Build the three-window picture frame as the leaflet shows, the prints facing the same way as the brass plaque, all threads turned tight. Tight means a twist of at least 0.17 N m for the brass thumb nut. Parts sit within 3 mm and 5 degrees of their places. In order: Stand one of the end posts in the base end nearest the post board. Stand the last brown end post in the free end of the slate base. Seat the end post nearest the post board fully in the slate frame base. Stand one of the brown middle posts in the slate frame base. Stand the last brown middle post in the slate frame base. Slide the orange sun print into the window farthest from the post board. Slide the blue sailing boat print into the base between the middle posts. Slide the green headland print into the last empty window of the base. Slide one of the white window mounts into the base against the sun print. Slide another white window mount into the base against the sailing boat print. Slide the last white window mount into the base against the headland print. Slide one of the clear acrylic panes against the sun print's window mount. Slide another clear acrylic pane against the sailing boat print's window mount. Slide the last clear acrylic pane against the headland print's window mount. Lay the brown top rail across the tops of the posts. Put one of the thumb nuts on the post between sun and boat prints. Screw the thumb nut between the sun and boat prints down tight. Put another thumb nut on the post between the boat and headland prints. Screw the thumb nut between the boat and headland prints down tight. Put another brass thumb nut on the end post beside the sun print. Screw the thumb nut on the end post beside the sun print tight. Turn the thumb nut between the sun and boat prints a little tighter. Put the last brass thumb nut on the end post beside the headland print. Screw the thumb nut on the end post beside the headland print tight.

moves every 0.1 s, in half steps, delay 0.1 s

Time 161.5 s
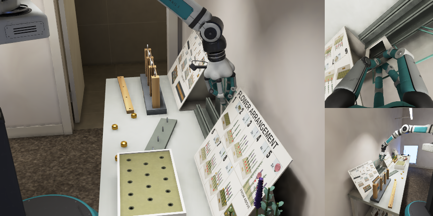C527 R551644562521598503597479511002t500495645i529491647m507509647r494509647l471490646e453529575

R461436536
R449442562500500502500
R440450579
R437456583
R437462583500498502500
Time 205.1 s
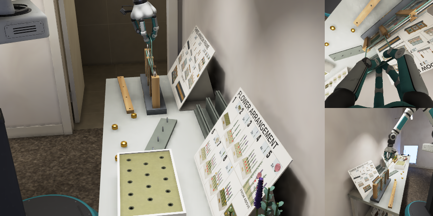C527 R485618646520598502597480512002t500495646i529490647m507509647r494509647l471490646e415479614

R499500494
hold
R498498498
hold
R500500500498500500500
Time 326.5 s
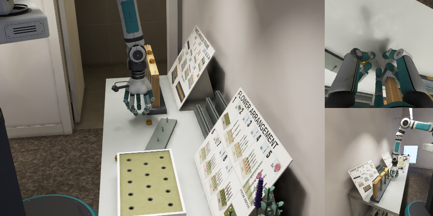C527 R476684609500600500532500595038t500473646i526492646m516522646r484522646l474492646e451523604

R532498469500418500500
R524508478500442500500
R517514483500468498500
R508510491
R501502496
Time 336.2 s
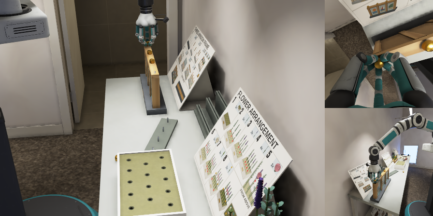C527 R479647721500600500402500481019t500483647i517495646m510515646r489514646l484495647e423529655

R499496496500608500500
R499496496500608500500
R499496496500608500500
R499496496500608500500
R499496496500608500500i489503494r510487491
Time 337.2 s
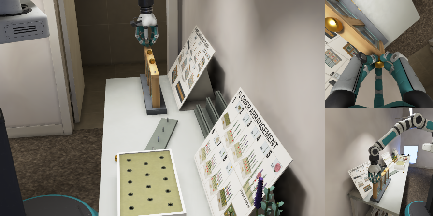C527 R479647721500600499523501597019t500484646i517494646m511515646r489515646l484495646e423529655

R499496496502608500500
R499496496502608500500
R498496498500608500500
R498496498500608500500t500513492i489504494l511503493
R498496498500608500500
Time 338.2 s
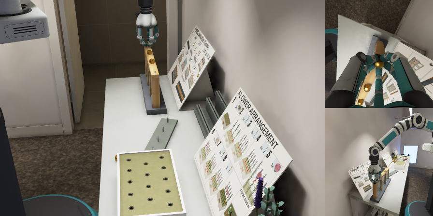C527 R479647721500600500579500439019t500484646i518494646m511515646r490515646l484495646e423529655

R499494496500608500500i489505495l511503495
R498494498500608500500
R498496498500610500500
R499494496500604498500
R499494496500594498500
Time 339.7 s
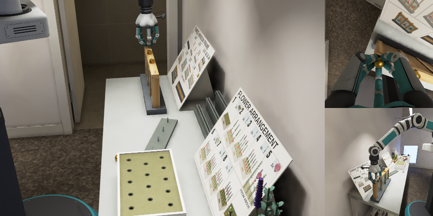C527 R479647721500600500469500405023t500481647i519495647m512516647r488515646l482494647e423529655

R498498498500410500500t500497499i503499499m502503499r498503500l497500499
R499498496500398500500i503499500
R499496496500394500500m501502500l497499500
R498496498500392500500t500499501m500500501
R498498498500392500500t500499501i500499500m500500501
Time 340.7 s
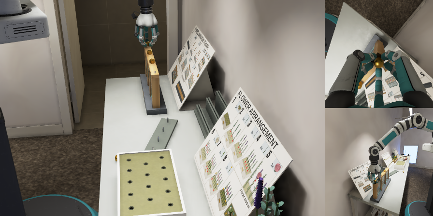C527 R479647721500600500600500500030t500477647i522493646m514518647r486518646l478493646e423529655

R498498498500392500500
R498498498500392500500
R498496498500392500500
R499498496500392500500
R501498496500392500500
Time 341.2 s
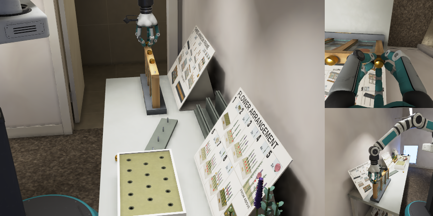C527 R479647721500600500554500584030t500477647i522493646m514518647r486518646l478493646e423529655

R501498496500392500500
R498496498500392500500
R498496498500392500500
R498496498500392500500
R498498498500392500500
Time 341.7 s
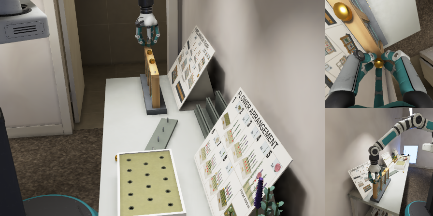C527 R479647721500600500459500591030t500477647i522493646m514518647r486518646l478493646e423529655

R498498498500392500500
R498498498500392500500
R499498496500392500500
R499498496500392500500
R500496498502392500500
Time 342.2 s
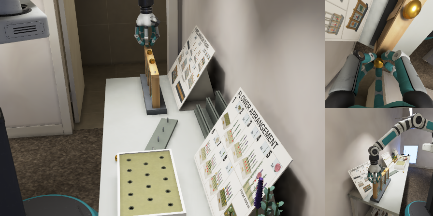C527 R479647721500600499400500504030t500477647i522493646m514518647r486518646l478493646e423530655

R500496498502392500500
R498496498500410500500
R499498496500436500500
R498498498502464500500
hold
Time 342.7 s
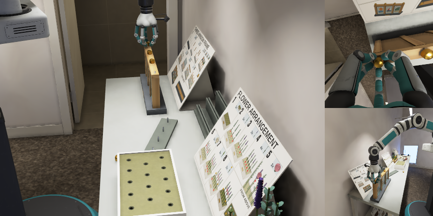C527 R479647721500600499420499440030t500477647i522493646m514518647r486518646l478493646e423529655

hold
Rt500501500
R499498496500502498500t500504500i497501500m498497500r502498500l503501500
R499498496500506498500t500505500i496502500m497496500r503497500l504501500
R498496498500516500500t500505500i495502500m497496500r503497500l504501500
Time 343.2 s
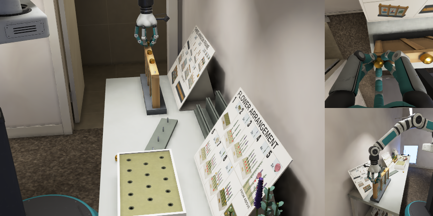C527 R479647721500600500420500440025t500480647i520494647m512517647r488517646l480493647e423529655

R498496498500530500500t500501500i495502500m497496500r503496500l505502500
R499498496500552500500t500500499i499500500m499499500r502496500l505502500
R499498496500572500500t500504498i497501498m498497498r501498498l502501498
R499498496500590500500t500509496i491503495m494493495r504493495l508502495
R499498496500602500500t500512495i486505492m491489492r507489493l513503492
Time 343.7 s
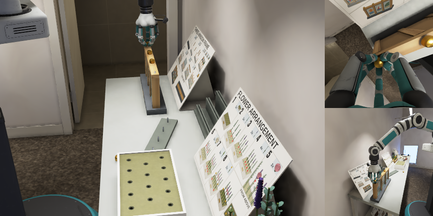C527 R479647721500600500401500489021t500482647i517494647m511514647r489516646l482495647e423529655

R498498498500608500500t500512494i485505491m490488491r508487492l515504491
R498496498500608500500i486505492
R498496498500608500500i486504492
R498496498502608500500m491488492
R498496498502608498500
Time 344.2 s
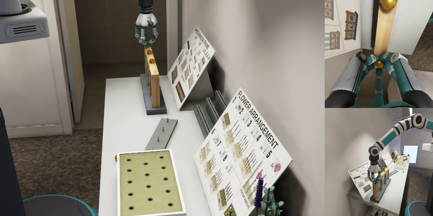C527 R479647721500600500437500577019t500483647i516495646m510514646r490515646l483494646e423529655

R500496498500608500500
R500496498500608500500
R501496496500610500500
R499496496500610500500
R501496496500608500500
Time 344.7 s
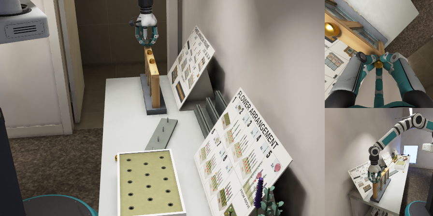C527 R479647721500600500531500595019t500483647i516495646m510514646r490515646l483495646e423529655

R501496496500608498500
R499496496500608498500
R499496496502608500500
R499496496502608500500
R499496496500608500500
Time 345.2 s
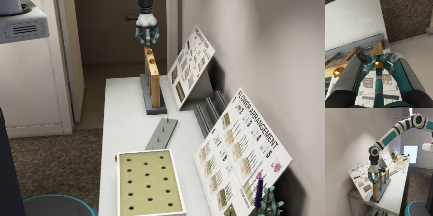C527 R479647721500600500597500525019t500483647i516495646m510514646r490515646l483495646e423529655

R499496496500608500500
R499494496500608500500
R499494496500608498500
R499496496500608498500
R499494496500608500500
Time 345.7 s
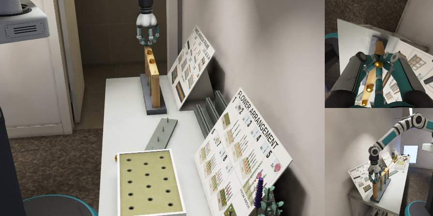C527 R479647721501600500574499432019t500483647i516495646m510514646r490515646l483495646e423529655

R499494496500608500500
R499496496500608500500
R499494496500608500500
R499494496500608500500
R499494496500592498500
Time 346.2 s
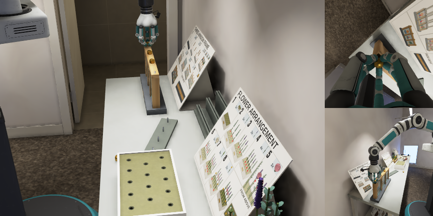C527 R479647721500600499483499401019t500483647i516495646m510514646r490515646l483494646e423530655

R499494496500566498500
R499494496500538500500
hold
Ri486503492r507487492l514504492
hold
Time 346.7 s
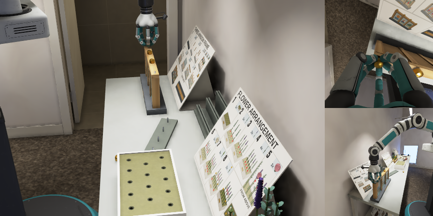C527 R479647721500600499453500412019t500482647i516495646m510514646r489515646l483494646e423529655

Ri487503493m492489493l513504493
Rt500505498i494501497m496494497r504494497l507502497
R498494498500496500500t500500499i500501500m500501500r501500500l500501500
R498496498500488500500t500499500i501500500r500501500l500500499
R498496498500476500500m500500499l500500499
R499496496500458500500t500500499i500499499m501500499r500501499l499500499
R499496496500436500500t500499500i501499500m501501500r499501500
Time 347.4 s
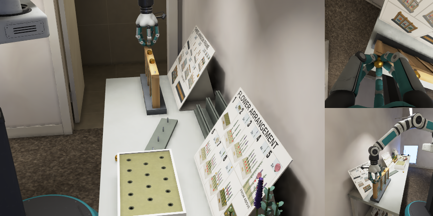C527 R479647721500600499469499405023t500480647i519495647m511516646r489516646l481493646e423529655

R498498498500416500500t500497500i503499500m502503500r498503500l497500500
R498498498500402500500t500497500m502502500r498502500
R498498498500394500500r499500500
R499498496500392500500i501499500m501501500
R499498496500392500500r500500501
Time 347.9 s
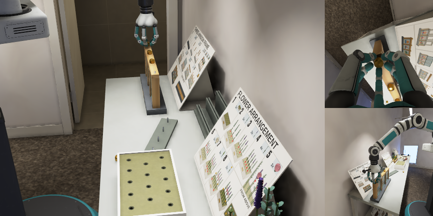C527 R479647721501600499555499416029t500477647i521494647m513518646r487518646l478493646e423529655

R498496498500392502500
R498496498500392502500
R499498496500392500500
R499498496500392500500
R498498498500392500500
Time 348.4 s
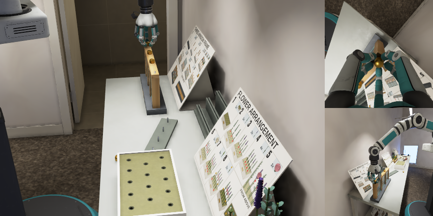C527 R479647721501600500599500511029t500477647i521493647m514518646r487518647l478493646e423529655

R498498498500392500500
R498498498500392500500
R498496498500392502500
R499496496500392502500
R501498496500392500500
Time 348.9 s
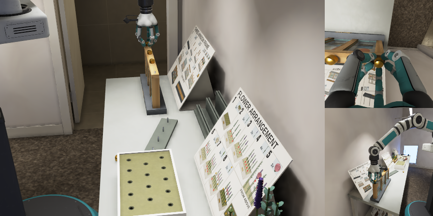C527 R479647721500600500553500585029t500477647i521493647m514518646r487518647l478493646e423529655

R500498498500392500500
R498498498500392500500
R498496498500392500500
R498496498500392500500
R498496498500392500500
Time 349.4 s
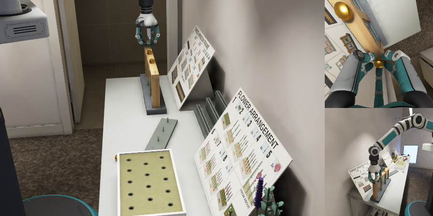C527 R479647721500600499449500586029t500477647i521493647m514518646r487518647l478493646e423529655

R499498496500392500500
R499498496500392500500
R498498498500392500500
R498496498500392500500
R498498498500392500500
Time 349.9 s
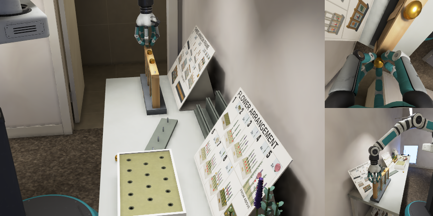C527 R479647721500600499401500513029t500477647i521493647m514518646r487518647l478493646e423529655

R501498496500392500500
R501498496500400500500
R499496496502426500500
R498496498502454500500
R498496498500478500500
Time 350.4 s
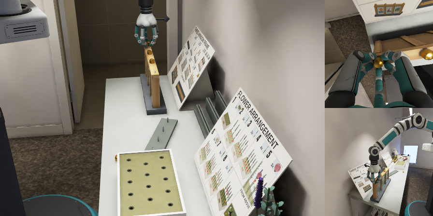C527 R479647721500600500419500441029t500477647i521493647m514518646r487518647l478493646e423529655

hold
hold
R499498496500502500500t500501500i499500500r501498499
R499498496500506500500t500505500i496501500m498497500r503496499l503501500
R498498498500518500500t500505500i495502500r503495500l504501501
R498498498500530500500t500506500i495502500m497497500r503496500l504501500
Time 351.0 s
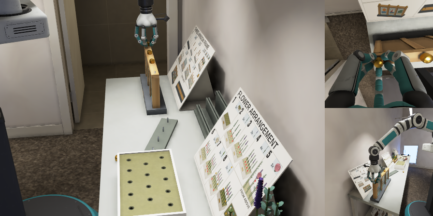C527 R479647721500600499419500441025t500480647i520494647m513517646r489516646l479493646e423529655

R498498498500552500500t500500499i495502500m497496500r499500500l505501500
R499498496502572500500t500500499i500500499r499500499l505502499
R499498496502590500500t500505499i496501498m499498499r503495498l503501499
R500498498500602500500t500509496i490504494m495494495r507490495l508502495
R500498498500608500500t500513494i485505492m491490492r510486492l514503492
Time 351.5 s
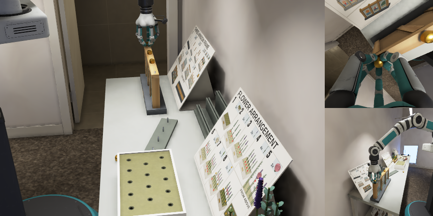C527 R479647721500600500400500509020t500482647i517494647m511514647r490515647l482496647e423529655

R499496496500608500500t500513493i484506491m490489491r510486490l516502491
R499496496500608500500t500512494m490489492r510486491l515502492
R498496498500608500500
R498496498500608500500m490490492l515501492
R498496498500608500500
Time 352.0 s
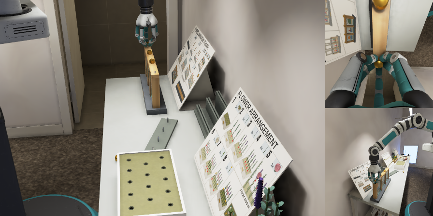C527 R479647721500600500445500584019t500482647i516494646m511514646r490515647l483496646e423529655

R498496498500608500500
R499496496500608500500
R499496496500608500500
R501496496500608500500
R499496496502608500500
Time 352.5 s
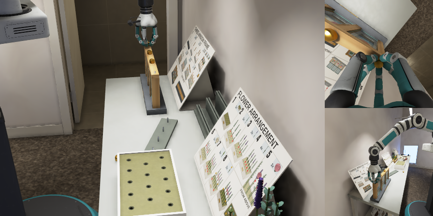C527 R479647721500600500541500591019t500483647i516495646m511514646r490515647l483496646e423529655

R499494496502610500500
R499494496500610500500m489490492l515500492
R499496496500608500500
R499496496500608500500
R499494496500608500500
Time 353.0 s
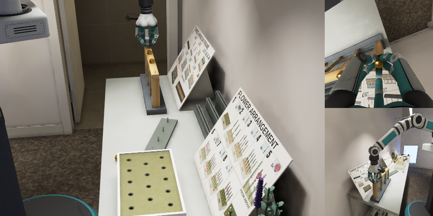C527 R479647721500600500600500505019t500483647i516495647m511514646r490515647l483495646e423529655

R499494496500608500500
R499494496500608500500
R499494496500608500500
R499494496500608498500
R499494496500608498500
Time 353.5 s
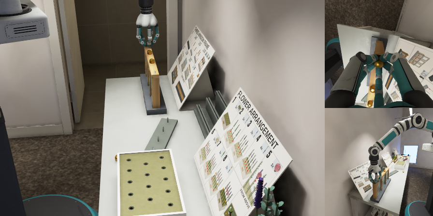C527 R479647721500600500558500419019t500482647i516495647m511514646r490514647l483495646e423529655

R499494496500608500500
R499494496500608500500i485505492m489490492r511487491
R499494496500608500500
R499494496500590500500
R499494496500564500500
